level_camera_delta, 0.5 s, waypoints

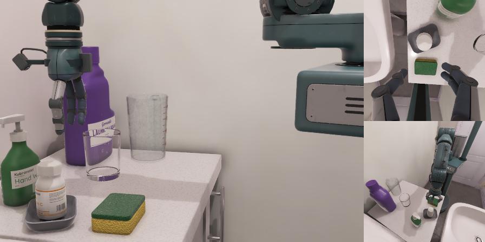R -195 131 684, 0 100 0, 8 0 100, 61, tips 0 -38 122, 10 37 123, -10 37 123. Camera 313, 0 19 98, 100 0 0

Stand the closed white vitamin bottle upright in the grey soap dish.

R501498499500500500501t500500500i500500500m500501500
